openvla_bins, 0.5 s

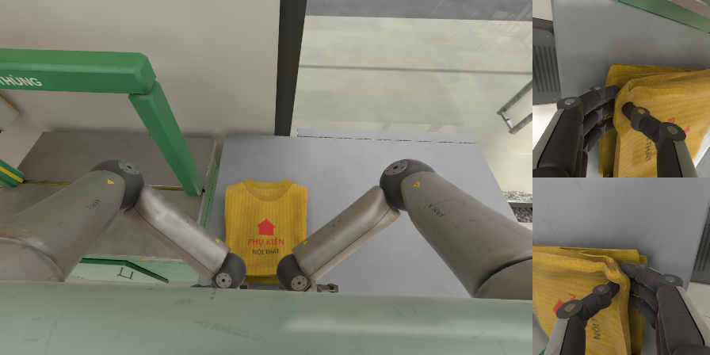R 93 299 742, 1 14 99, -1 99 -14, 6, tips 0 -10 143, 23 8 146, 0 13 147, -23 10 146. L -100 302 740, 2 14 99, 0 -99 14, 6, tips 0 10 143, 23 -10 145, 0 -14 147, -23 -9 146. Base. Head 2 58. Camera 847, 0 -53 -85

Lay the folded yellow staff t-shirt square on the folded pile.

128 131 128 128 128 128 0 128 128 128 128 128 128 128 128 128 128 128 128 128 130 128 129 128 130 1 128 128 128 128 128 128 128 128 128 128 128 128 128 128 128 128 128
